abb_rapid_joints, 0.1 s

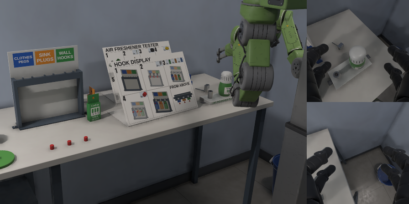R joints 20 -26 84 76 147 104 -123, 570 -376 280, 70 -26 -67, -34 -94 0, 88, tips 19 -52 147, 18 52 147, -18 52 147, -18 -52 147. L joints -33 -29 64 101 31 -101 121, 485 -65 243, 66 -43 -62, -55 -84 0, 104, tips 19 60 147, 18 -60 147, -18 -60 147, -18 60 147. Torso joints 734. Base. Camera -830 1150 691, 80 -47 -37, -49 -87 3
T_ROB_R: MoveAbsJ [19.9,-25.8,83.9,76.2,147.2,103.9,-122.7], vmax, fine, tool0;
T_ROB_R: g_MoveTo 88.2;
T_ROB_R: Set_thumb [18.8,-52.1,147.0];
T_ROB_R: Set_index [18.4,52.0,146.8];
T_ROB_R: Set_middle [-18.4,52.1,146.8];
T_ROB_R: Set_ring [-18.4,-52.3,146.5];
T_ROB_L: MoveAbsJ [-33.0,-28.9,64.0,100.5,31.2,-100.8,121.0], vmax, fine, tool0;
T_ROB_L: g_MoveTo 104.0;
T_ROB_L: Set_thumb [18.5,60.2,146.8];
T_ROB_L: Set_index [18.4,-59.7,146.8];
T_ROB_L: Set_middle [-18.4,-59.9,146.8];
T_ROB_L: Set_ring [-18.4,60.2,146.8];
Set_torso [734.1];
Set_base [0.0,0.0,0.0];

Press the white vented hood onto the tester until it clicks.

Stop;
